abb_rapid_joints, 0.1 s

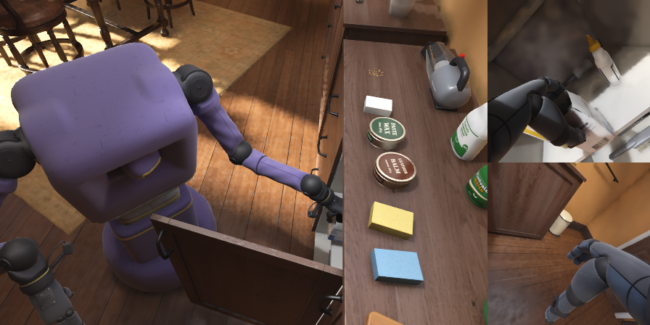R joints 38 55 -21 138 40 -93 49, 490 -284 308, -1 0 -100, 100 0 -1, 83, tips 17 -11 104, 26 92 107, 7 92 107. L joints 33 17 17 81 -10 -59 29, 615 529 126, 12 12 -98, -71 -69 -17, 55, tips 17 -7 106, 26 -78 107, 7 -78 107. Torso joints 150. Camera 890 -48 1111, -54 35 -77, 55 83 -1
T_ROB_R: MoveAbsJ [37.9,55.3,-21.1,138.5,40.1,-93.3,48.8], vmax, fine, tool0;
T_ROB_R: g_MoveTo 82.6;
T_ROB_R: Set_thumb [16.7,-10.9,104.2];
T_ROB_R: Set_index [26.3,91.8,106.6];
T_ROB_R: Set_middle [7.2,91.8,106.6];
T_ROB_L: MoveAbsJ [32.8,16.7,17.0,80.8,-10.4,-58.7,29.0], vmax, fine, tool0;
T_ROB_L: g_MoveTo 55.2;
T_ROB_L: Set_thumb [16.7,-6.9,105.9];
T_ROB_L: Set_index [26.3,-77.7,106.8];
T_ROB_L: Set_middle [7.2,-77.7,106.8];
Set_torso [149.7];

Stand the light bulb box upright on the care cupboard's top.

T_ROB_L: MoveAbsJ [28.0,13.5,16.8,90.5,-12.4,-63.3,29.8], vmax, fine, tool0;
T_ROB_L: g_MoveTo 40.3;
T_ROB_L: Set_thumb [17.7,-20.4,104.8];
T_ROB_L: Set_index [26.3,-66.5,105.7];
T_ROB_L: Set_middle [7.2,-71.5,106.7];
